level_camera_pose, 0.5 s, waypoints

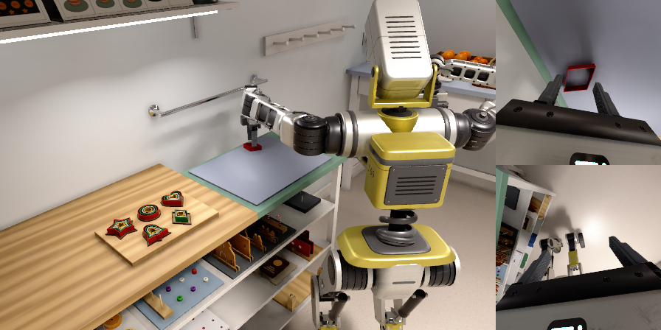R 594 521 1257, 0 100 0, 100 0 3, 110. L 0 674 1505, 0 100 0, 26 0 -97, 59. Base. Camera 722, -1 47 88, 100 3 0
R648630564500600500600500503110 L500668626500600500526500403059 B500500500

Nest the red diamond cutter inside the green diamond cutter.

L500673626500600500525500403059
